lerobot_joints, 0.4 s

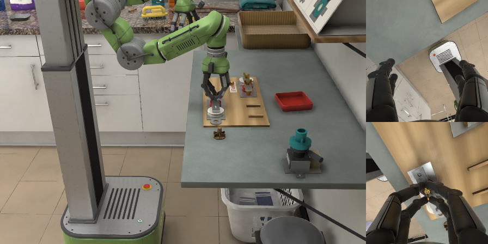R joints 5 8 12 97 111 158 127, 482 -238 56, 0 -1 -100, 93 -37 0, 0, tips 18 -9 146, 18 5 145, -18 10 147, -18 -4 146. L joints -10 -54 92 80 73 -162 141, 362 145 167, 0 -2 -100, -52 -85 2, 126, tips 18 74 147, 18 -74 147, -18 -74 147, -18 74 147. Torso joints 811. Base. Camera 458 -1664 726, -6 88 -48, 100 5 -3
{"right_j1.pos": 5.5, "right_j2.pos": 7.8, "right_j3.pos": 11.7, "right_j4.pos": 97.2, "right_j5.pos": 110.8, "right_j6.pos": 158.0, "right_j7.pos": 127.4, "right_grip.pos": 0, "right_thumb_x.pos": 18.3, "right_thumb_y.pos": -9.4, "right_thumb_z.pos": 146.1, "right_index_x.pos": 18.4, "right_index_y.pos": 4.8, "right_index_z.pos": 145.3, "right_middle_x.pos": -18.4, "right_middle_y.pos": 10.4, "right_middle_z.pos": 146.9, "right_ring_x.pos": -18.4, "right_ring_y.pos": -4.0, "right_ring_z.pos": 146.0, "left_j1.pos": -9.6, "left_j2.pos": -53.7, "left_j3.pos": 91.7, "left_j4.pos": 80.0, "left_j5.pos": 73.4, "left_j6.pos": -161.6, "left_j7.pos": 140.7, "left_grip.pos": 100, "left_thumb_x.pos": 18.4, "left_thumb_y.pos": 74.0, "left_thumb_z.pos": 146.6, "left_index_x.pos": 18.4, "left_index_y.pos": -74.1, "left_index_z.pos": 146.5, "left_middle_x.pos": -18.4, "left_middle_y.pos": -74.1, "left_middle_z.pos": 146.5, "left_ring_x.pos": -18.4, "left_ring_y.pos": 74.1, "left_ring_z.pos": 146.5, "t1.pos": 810.9, "forward.pos": 0.0, "left.pos": 0.0, "turn_left.pos": 0.0}

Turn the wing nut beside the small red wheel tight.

{"right_j1.pos": 5.6, "right_j2.pos": 11.7, "right_j3.pos": 4.3, "right_j4.pos": 101.2, "right_j5.pos": 107.7, "right_j6.pos": 161.6, "right_j7.pos": 172.1, "right_grip.pos": 0, "right_thumb_x.pos": 18.0, "right_thumb_y.pos": -4.7, "right_thumb_z.pos": 144.2, "right_index_x.pos": 18.4, "right_index_y.pos": 0.5, "right_index_z.pos": 143.4, "right_middle_x.pos": -18.4, "right_middle_y.pos": 0.9, "right_middle_z.pos": 143.0, "right_ring_x.pos": -18.4, "right_ring_y.pos": 3.1, "right_ring_z.pos": 142.8, "left_j1.pos": -9.6, "left_j2.pos": -53.8, "left_j3.pos": 91.7, "left_j4.pos": 80.1, "left_j5.pos": 73.4, "left_j6.pos": -161.6, "left_j7.pos": 140.8, "left_grip.pos": 100, "left_thumb_x.pos": 18.4, "left_thumb_y.pos": 74.0, "left_thumb_z.pos": 146.6, "left_index_x.pos": 18.4, "left_index_y.pos": -74.1, "left_index_z.pos": 146.5, "left_middle_x.pos": -18.4, "left_middle_y.pos": -74.1, "left_middle_z.pos": 146.5, "left_ring_x.pos": -18.4, "left_ring_y.pos": 74.1, "left_ring_z.pos": 146.5, "t1.pos": 810.9, "forward.pos": 0.0, "left.pos": 0.0, "turn_left.pos": 0.0}
